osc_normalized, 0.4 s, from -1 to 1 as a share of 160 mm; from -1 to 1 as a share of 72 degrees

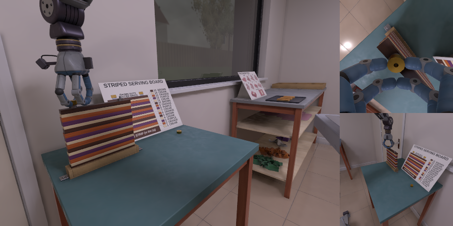R 855 42 1053, -1 0 -100, 58 -81 0, 23, tips 18 -20 131, 18 19 131, -18 7 131, -18 -8 131. Base. Camera 385 331 1132, 48 -85 -23, -87 -49 -4

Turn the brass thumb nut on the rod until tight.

[0.000, 0.000, 0.000, 0.000, 0.000, 0.000, 0.97, 0.000, 0.130, -0.071, 0.000, -0.164, -0.111, 0.000, -0.137, -0.125, 0.000, 0.140, -0.124, 0.000, 0.000, 0.000]
